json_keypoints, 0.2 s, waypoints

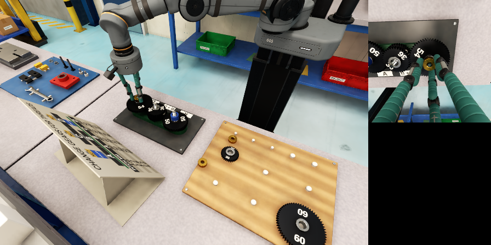R 584 -385 927, 0 -1 -100, 72 -70 1, 30. Base. Camera 947 140 1436, -52 -41 -75, -58 81 -5
{"arm": {"points": [584.3, -384.4, 1046.6, 566.5, -367.7, 926.4, 602.4, -402.7, 926.7]}, "base": [0.0, 0.0, 0.000]}

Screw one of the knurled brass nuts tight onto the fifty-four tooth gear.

{"arm": {"points": [584.2, -384.2, 1046.6, 577.5, -365.2, 926.5, 590.4, -405.0, 926.7]}}
